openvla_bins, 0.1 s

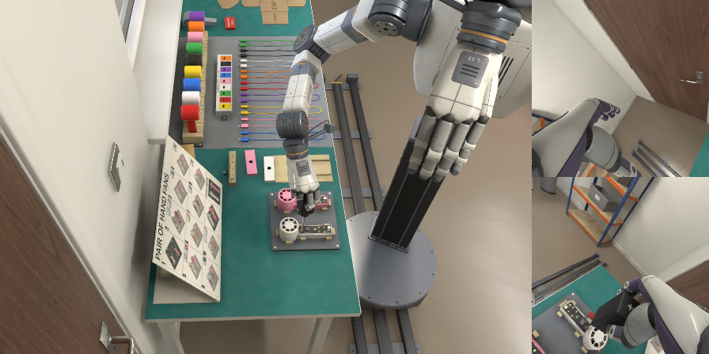R 115 56 1358, 0 60 80, 30 76 -57, 36, tips 16 21 124, 25 71 126, 7 72 125, -10 43 56, -22 41 51. L 230 -55 683, -2 60 80, 41 -72 55, 96, tips 15 12 123, 21 -106 124, 4 -106 125, -13 -107 122, -28 -104 102. Base. Camera 1342, 2 -60 -80

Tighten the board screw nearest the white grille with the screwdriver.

128 129 130 128 128 128 56 128 128 128 128 128 128 128 128 128 128 128 128 128 128 128 128 128 128 128 128 128 255 128 128 128 128 128 128 128 128 128 128 128 128 128 128 128 128 128 128
